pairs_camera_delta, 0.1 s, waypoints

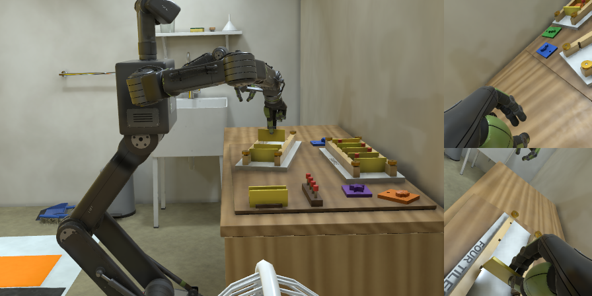R 183 -67 1885, 5 97 23, 22 -24 95, 1, tips 15 39 125, 24 56 125, 7 55 126, -10 43 56, -22 41 51. L 101 -219 2272, 2 98 21, -99 0 10, 16, tips 15 -31 124, 24 -62 125, 6 -62 125, -10 -40 66, -21 -39 59. Base. Camera 445, -3 -98 -21

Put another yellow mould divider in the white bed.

R: position x=+0 y=+12 z=+2 rotation rx=+0.4 ry=-0.1 rz=+0.2 grip=-1 thumb thumb_x=+1 thumb_y=+14 thumb_z=-5 index index_x=-1 index_y=-6 index_z=-2 middle middle_x=-1 middle_y=-7 middle_z=-3 ring ring_x=+0 ring_y=+0 ring_z=+0 little little_x=+0 little_y=+0 little_z=+0 | L: position x=+0 y=+0 z=+1 thumb thumb_x=+1 thumb_y=-1 thumb_z=+0 middle middle_x=+0 middle_y=+0 middle_z=+0 ring ring_x=+0 ring_y=+0 ring_z=-1 little little_x=+0 little_y=+0 little_z=+0 | base forward=+0 left=+0 turn_left=+0.0
